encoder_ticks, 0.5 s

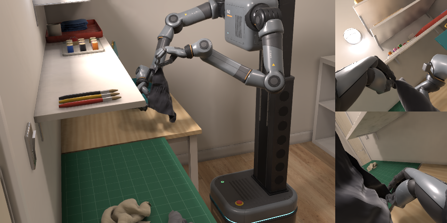R joints 77 26 -117 64 55 24 103, 627 100 933, -33 74 -58, 92 39 -1, 9, tips 17 35 123, 25 60 124, 6 61 124, -14 58 121. L joints 2 30 -29 131 -13 -44 39, 558 106 1122, 64 -19 -74, -71 20 -67, 0, tips 15 -46 121, 24 -55 124, 6 -55 123, -13 -50 121. Torso joints 758. Base. Camera 970 1757 1581, -24 -90 -38, -96 28 -6
2920,2346,712,2781,2668,2319,3223,9,17,35,123,25,60,124,6,61,124,-14,58,121,2066,2386,1721,3537,1902,1542,2493,0,15,-46,121,24,-55,124,6,-55,123,-13,-50,121,758,0,0,2048

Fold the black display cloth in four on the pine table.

2918,2353,717,2791,2668,2313,3216,0,17,42,124,24,51,125,6,52,124,-13,47,121,2065,2386,1721,3537,1901,1542,2493,0,19,-63,113,23,-42,118,6,-49,121,-13,-50,121,758,0,0,2048
